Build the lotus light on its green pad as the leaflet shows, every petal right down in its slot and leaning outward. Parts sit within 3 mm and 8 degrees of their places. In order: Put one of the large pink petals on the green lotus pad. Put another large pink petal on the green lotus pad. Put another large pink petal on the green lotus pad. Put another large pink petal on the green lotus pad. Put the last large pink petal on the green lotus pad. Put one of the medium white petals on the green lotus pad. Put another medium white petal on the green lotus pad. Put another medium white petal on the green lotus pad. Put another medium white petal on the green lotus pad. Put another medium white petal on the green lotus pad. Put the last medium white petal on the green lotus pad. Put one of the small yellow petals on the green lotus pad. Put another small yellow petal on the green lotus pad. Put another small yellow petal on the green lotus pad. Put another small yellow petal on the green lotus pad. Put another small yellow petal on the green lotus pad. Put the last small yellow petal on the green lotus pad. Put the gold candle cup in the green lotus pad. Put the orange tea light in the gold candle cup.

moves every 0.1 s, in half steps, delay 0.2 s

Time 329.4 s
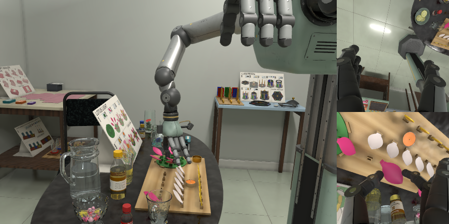C513 R508608513507599490553488416037t500472645i523594637m500526647r477594636e516492579 L525498354500600500489500599126t500576645i523426647m500426647r477426647e599411345

R535498570503420485500e509494512
R535500568501422484500e511500512
R537504568496422480500e515508513
R535510566493426479500e512510510
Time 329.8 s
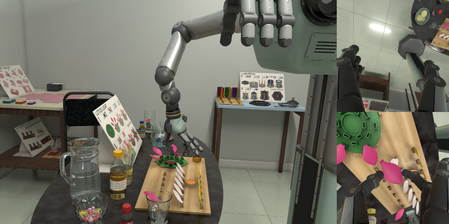C513 R516608529519598501590483460037t500472645i523594637m500526647r477594636e518488582 L525498354500600500489500599126t500576645i523426647m500426647r477426647e599411345

R531522559494434481500e506518501
R524532546494446483500e503526495
R517534531496464489500e500526492
R510528516499480494500e498520490
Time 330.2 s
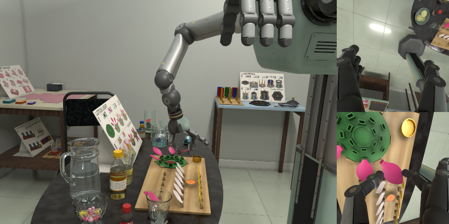C513 R523611543530595510594469514037t500472645i523594637m500526647r477594636e521490584 L525498354500600500489500599126t500576645i523426647m500426647r477426647e599411345

R506518507500492498500
R502510502
hold
hold
